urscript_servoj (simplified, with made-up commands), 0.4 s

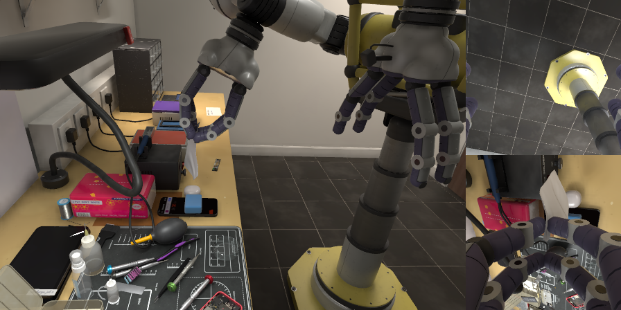R joints 111 27 -103 106 81 -83 -70, 756 -154 217, 43 -12 -90, -76 49 -43, 0, tips 29 -6 235, 29 17 235, -29 10 235, -29 -9 234. L joints 110 40 -88 123 -69 93 -21, 492 195 264, 0 0 -100, -26 -96 0, 202, tips 29 117 235, 29 -117 234, -29 -117 234, -29 117 234. Torso joints 547. Camera 1090 492 521, -51 -73 -46, -83 55 6
right: servoj([1.9410, 0.4771, -1.8041, 1.8549, 1.4089, -1.4530, -1.2208])
right: rq_move(255)
right: set_thumb([0.029, -0.006, 0.235])
right: set_index([0.029, 0.017, 0.235])
right: set_middle([-0.029, 0.010, 0.235])
right: set_ring([-0.029, -0.009, 0.234])
left: servoj([1.9257, 0.7063, -1.5442, 2.1532, -1.2064, 1.6313, -0.3746])
left: rq_move(0)
left: set_thumb([0.029, 0.117, 0.235])
left: set_index([0.029, -0.117, 0.234])
left: set_middle([-0.029, -0.117, 0.234])
left: set_ring([-0.029, 0.117, 0.234])
set_torso([0.547])

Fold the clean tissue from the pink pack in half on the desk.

right: servoj([1.9853, 0.6630, -1.8287, 2.0555, 1.4098, -1.4630, -1.2174])
right: set_thumb([0.029, 0.016, 0.223])
right: set_index([0.029, -0.016, 0.219])
right: set_middle([-0.029, -0.021, 0.218])
right: set_ring([-0.029, 0.021, 0.218])
left: servoj([1.9254, 0.7052, -1.5455, 2.1528, -1.2066, 1.6325, -0.3736])
